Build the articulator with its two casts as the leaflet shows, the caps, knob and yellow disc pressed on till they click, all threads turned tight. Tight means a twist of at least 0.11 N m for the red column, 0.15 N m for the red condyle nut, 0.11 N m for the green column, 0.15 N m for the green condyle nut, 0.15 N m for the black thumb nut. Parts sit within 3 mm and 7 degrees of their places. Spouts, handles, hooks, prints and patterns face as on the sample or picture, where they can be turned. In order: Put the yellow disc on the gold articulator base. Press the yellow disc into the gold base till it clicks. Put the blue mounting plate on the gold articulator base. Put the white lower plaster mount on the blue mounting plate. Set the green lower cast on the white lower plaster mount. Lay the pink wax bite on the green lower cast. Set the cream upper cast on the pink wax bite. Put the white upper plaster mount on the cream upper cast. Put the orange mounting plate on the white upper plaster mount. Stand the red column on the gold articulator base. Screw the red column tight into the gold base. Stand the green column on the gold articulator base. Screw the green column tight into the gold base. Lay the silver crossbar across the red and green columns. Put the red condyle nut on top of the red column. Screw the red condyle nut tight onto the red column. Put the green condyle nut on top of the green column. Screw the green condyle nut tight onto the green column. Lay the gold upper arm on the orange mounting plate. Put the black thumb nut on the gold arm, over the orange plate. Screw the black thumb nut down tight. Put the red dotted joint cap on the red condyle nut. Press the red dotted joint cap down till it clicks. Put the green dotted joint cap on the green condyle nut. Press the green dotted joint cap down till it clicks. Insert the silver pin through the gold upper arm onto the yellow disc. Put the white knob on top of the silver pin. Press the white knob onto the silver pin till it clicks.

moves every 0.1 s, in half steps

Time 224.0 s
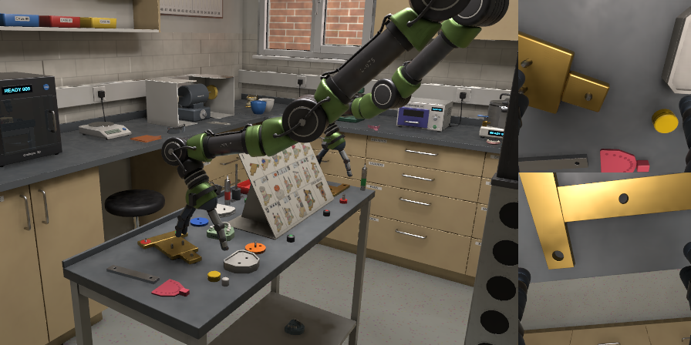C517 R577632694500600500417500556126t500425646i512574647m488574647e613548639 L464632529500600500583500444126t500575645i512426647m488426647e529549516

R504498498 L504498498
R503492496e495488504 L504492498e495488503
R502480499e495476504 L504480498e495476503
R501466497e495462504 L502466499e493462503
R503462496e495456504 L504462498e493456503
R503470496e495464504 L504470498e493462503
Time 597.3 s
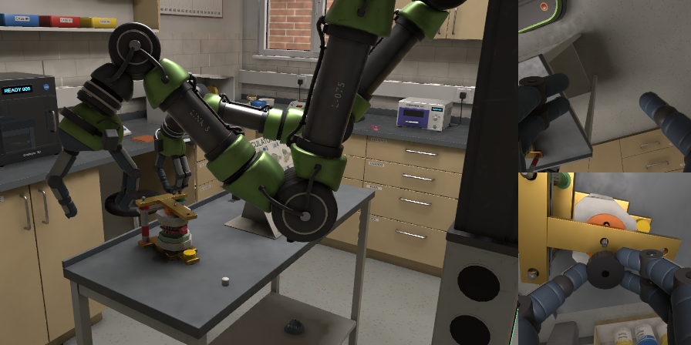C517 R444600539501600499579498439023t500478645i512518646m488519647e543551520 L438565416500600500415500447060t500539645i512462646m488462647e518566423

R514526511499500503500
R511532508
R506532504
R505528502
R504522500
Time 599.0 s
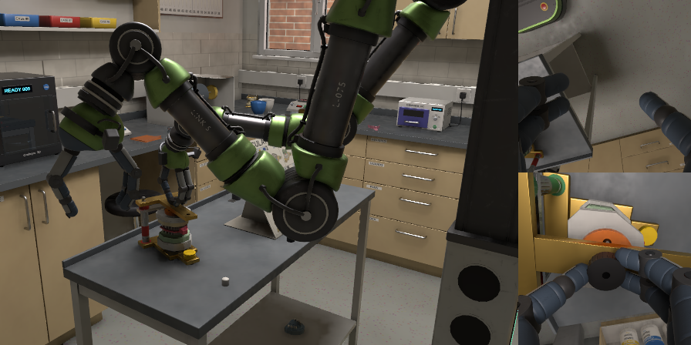C517 R445609540500600498575499434021t500480644i512517646m488519646e545552520 L438565416500600500415500447060t500539645i512462646m488462647e518566423

R506514499499596498500
R506514499499618498500
R506514499502628499500
R506514499502630499500
R507514501502628499500
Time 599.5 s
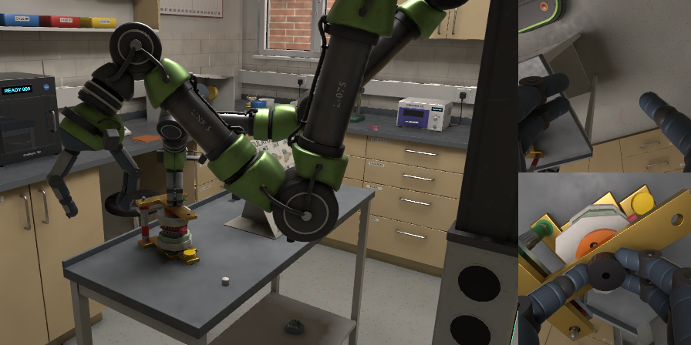C517 R445609540498600498505498400020t500480644i512517646m488519646e533543518 L438565416500600500415500447060t500539645i512462646m488462647e518566423

R507514501501612497500
R507512501501590497500
R507512501501556497500
R507512501501528497500
hold
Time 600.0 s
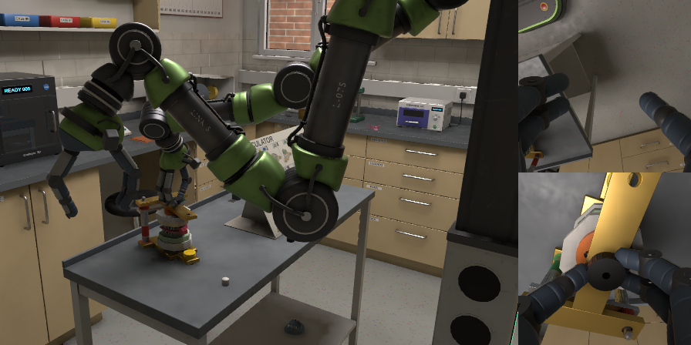C517 R445609540497600500449498414020t500480644i512517646m488519646e521530519 L438565416500600500415500447060t500539645i512462646m488462647e518566423

hold
hold
hold
R507508501t500515494i500488496m500487496
R506502499t500501500i500499500m500499500
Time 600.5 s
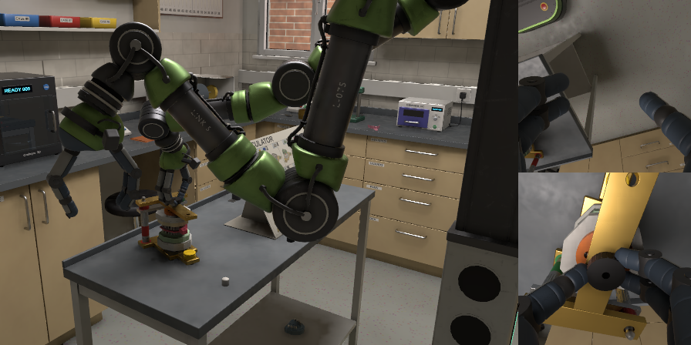C517 R445609540498600500448499415021t500480644i512517646m488519646e520529519 L438565416500600500415500447060t500539645i512462646m488462647e518566423

R504498500t500499500i500501500m500501500
R504496503t500498500i500503500m500503500
R504492505493494503500t500497500i500504500m500504500
R505490506483482506500t500493500i500510500m500509500
R505488506478444506500t500492501i500510500
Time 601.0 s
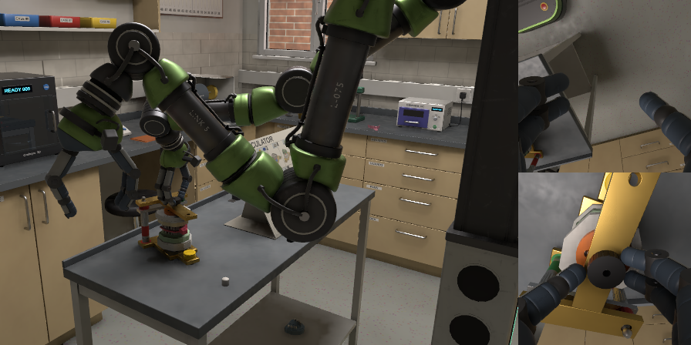C517 R445608540497600494453493412034t500474644i512524646m488526647e523532520 L437565416500600500415500447060t500539645i512462646m488462647e518566423

R504488505478406506500t500495501i500507501m500505500
R503490501484380503500
R501492502488374503500
R499496503495386503500
R499498503498408501500
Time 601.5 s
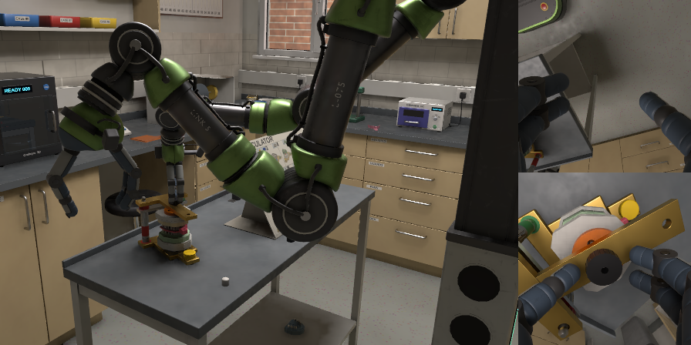C517 R445607540506598483532483407042t500470645i512529647m488529647e533543522 L438565416500600500415500447060t500539645i512462646m488462647e518566423

R501498502501442502500
hold
hold
R504498500500498500500
hold
hold
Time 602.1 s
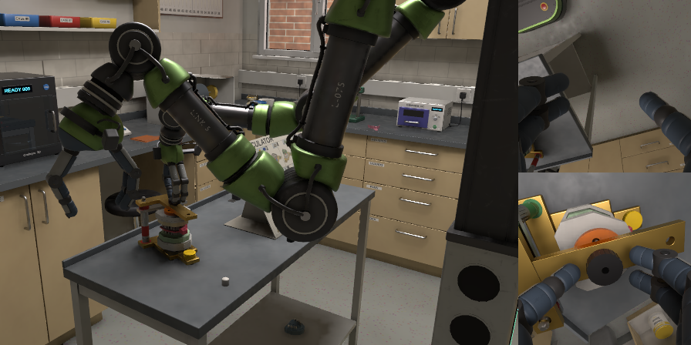C517 R445607540508599485549483414042t500470645i512529647m488529647e535545522 L438565416500600500415500447060t500539645i512462646m488462647e518566423

R501500502t500508500i500491500m500491500
R501502502499500498500t500512500i500487500m500488500
R501502502t500512500i500487500m500488500
Rt500509500m500492500
Rt500507497i500494497m500495497
